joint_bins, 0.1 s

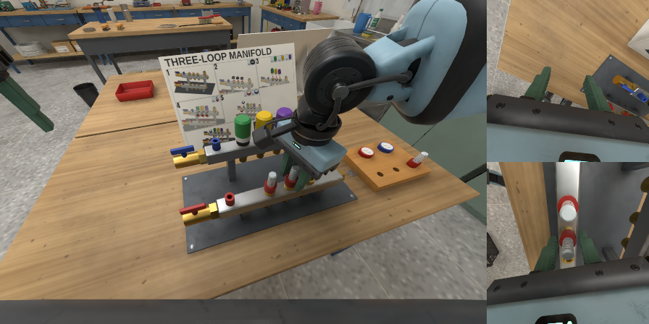R joints 154 30 -112 118 -65 74 138, 415 -106 119, -1 1 -100, 86 50 0, 36. L joints 151 64 -83 112 -63 115 -90, 397 329 262, 0 0 -100, 57 -82 0, 56. Torso joints 358. Base. Head 0 49. Camera 209 0 406, 66 0 -75, 0 -100 0

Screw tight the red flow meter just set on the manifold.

125 128 131 128 127 130 89 83 128 128 128 128 128 128 128 129 128 128 128 128 128 128
